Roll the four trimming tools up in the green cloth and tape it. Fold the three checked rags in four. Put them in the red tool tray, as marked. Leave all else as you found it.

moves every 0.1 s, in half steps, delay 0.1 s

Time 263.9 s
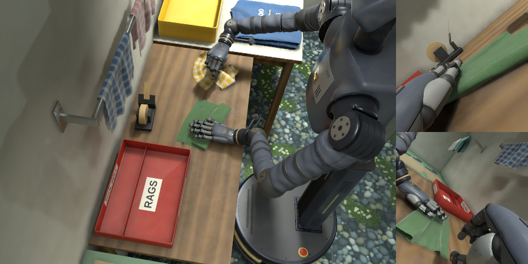C557 R528807518475582449464443426010t515529624i515565626m507543575r490540566l479539560e615752544 L524840462457589515584546471030t555396574i527356597m504347602r483356598l460377585e566769377

L496504503
L493502504
L489502504
L487504505
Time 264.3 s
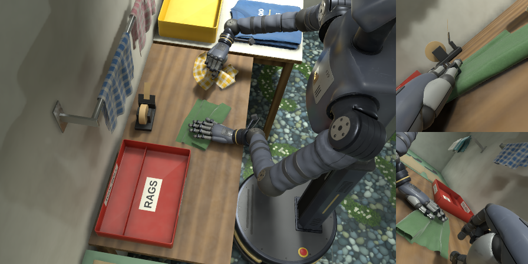C557 R528807518475582449464443426010t515529624i515565626m507543575r490540566l479539560e615752544 L523841462457589515584546471030t555396574i527356597m504347602r483356598l460377585e567769378

L489504506
L489502506
L489502506
L487502505
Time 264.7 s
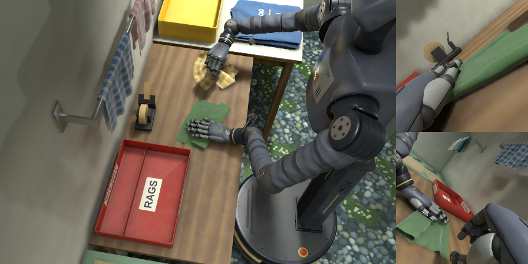C557 R528807518475582449464443426010t515529624i515565626m507543575r490540566l479539560e615752544 L521842464457589515584546471030t555396574i527356597m504347602r483356598l460377585e566768380

L489504504t501500501
L489504504
L487504505
L487504505498500500500t498500501
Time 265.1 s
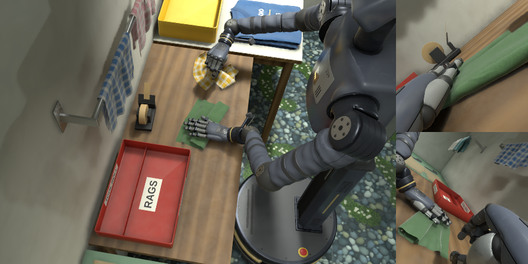C557 R528807518475582449464443426010t515529624i515565626m507543575r490540566l479539560e615752544 L518842465457589515584546471030t557396574i527356597m504347602r483356598l460377585e566768382

L487504505t495499501
L487504505
L486504503t500501501
L489506504t504502501
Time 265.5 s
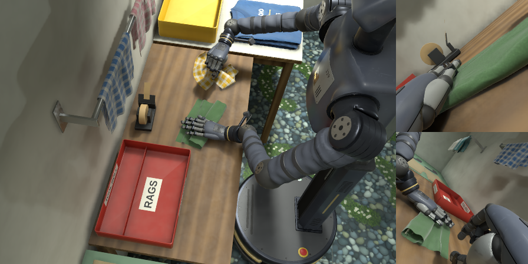C557 R528807518475582449464443426010t515529624i515565626m507543575r490540566l479539560e615752544 L516842466457589515584546471029t552395574i527356597m504347602r483356598l460377585e565767384

L489506504t504502501
L489506506t501501501
L489504506t502501500
L489504506
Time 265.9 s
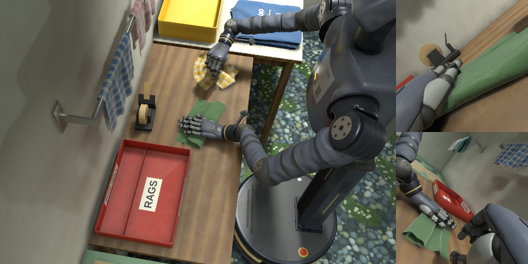C557 R528807518475582449464443426010t515529624i515565626m507543575r490540566l479539560e615752544 L513841468457589515584546471030t554396575i527356597m504347602r483356598l460377585e564767385

L489504504
L489504504
L489504504t501500500
L487504507
